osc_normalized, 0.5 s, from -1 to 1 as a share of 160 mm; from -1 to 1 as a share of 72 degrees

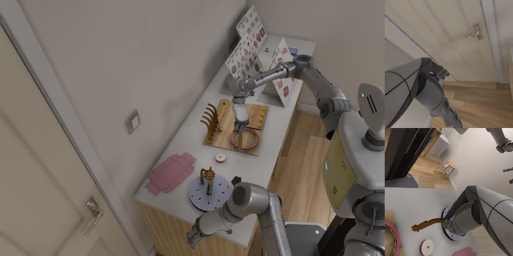R 451 -376 224, 20 9 -97, -31 95 3, 0, tips 17 43 134, 18 57 135, 7 49 67, -11 47 60. L 569 248 415, 0 0 -100, -96 -29 0, 104, tips 9 10 133, 25 -112 135, 6 -113 135, -11 -113 131. Base. Camera 531 625 1310, 11 -68 -73, -99 -8 -7

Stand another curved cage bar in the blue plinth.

[0.223, 0.699, 0.035, 0.018, -0.013, 0.173, 1.00, 0.000, 0.000, 0.000, 0.000, 0.000, 0.000, 0.000, 0.000, 0.000, 0.000, 0.000, 0.000, 0.001, 0.002, -0.001, 0.000, 0.000, 0.000, -1.00, 0.000, 0.000, 0.000, 0.000, 0.000, 0.000, 0.000, 0.000, 0.000, 0.000, 0.000, 0.000, 0.000, 0.000, 0.000]
